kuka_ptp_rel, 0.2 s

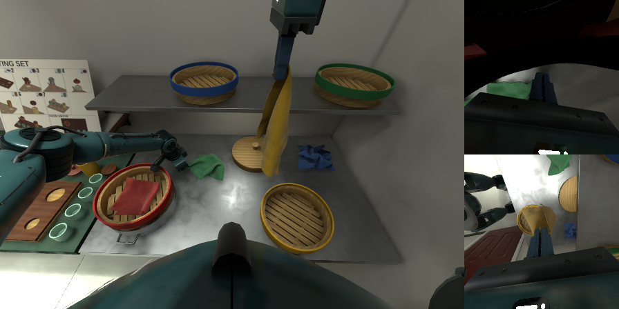R joints 122 23 -95 80 118 -103 148, 465 -95 481, 0 0 -100, 100 0 0, 2. L joints 77 26 -117 59 87 -44 -12, 603 224 23, 26 -2 -97, 76 62 19, 3. Torso joints 482. Base. Head 0 46. Camera 110 0 611, 70 0 -72, 0 -100 0

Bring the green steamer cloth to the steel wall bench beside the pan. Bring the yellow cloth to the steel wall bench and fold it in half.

R: GRIP(3.9)
L: GRIP(5.1)
